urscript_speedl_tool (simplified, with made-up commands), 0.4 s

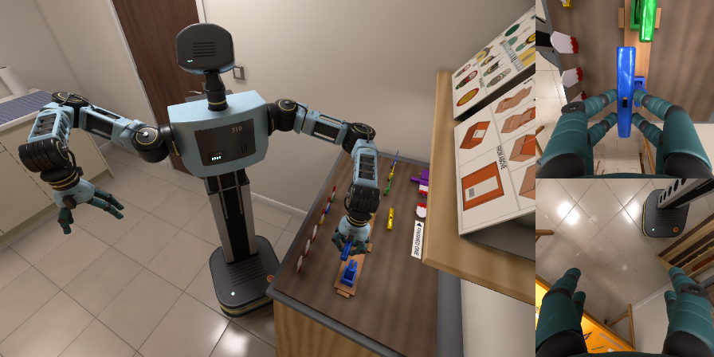R -513 529 451, 0 100 0, 93 0 37, 112, tips 19 -66 131, 19 66 131, -19 66 131, -19 -66 131. L 233 686 444, 0 100 1, 88 1 -47, 15, tips 19 16 130, 19 -15 131, -19 -16 130, -19 16 130. Base. Camera 1725, -2 66 75, 100 3 0

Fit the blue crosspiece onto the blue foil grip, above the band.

right: speedl(in_tool([0.000, -0.002, 0.001, 0.00, 0.00, 0.00]), a=5)
right: rq_move(0)
right: set_thumb([0.000, 0.000, 0.000])
right: set_index([0.000, 0.000, 0.000])
right: set_middle([0.000, 0.000, 0.000])
right: set_ring([0.000, 0.000, 0.000])
left: speedl(in_tool([-0.063, 0.010, 0.014, 0.00, 0.00, 0.00]), a=5)
left: rq_move(253)
left: set_thumb([0.000, 0.000, 0.000])
left: set_index([0.000, 0.000, 0.000])
left: set_middle([0.000, 0.000, 0.000])
left: set_ring([0.000, 0.000, 0.000])
set_base([0.000, 0.000, 0.000])
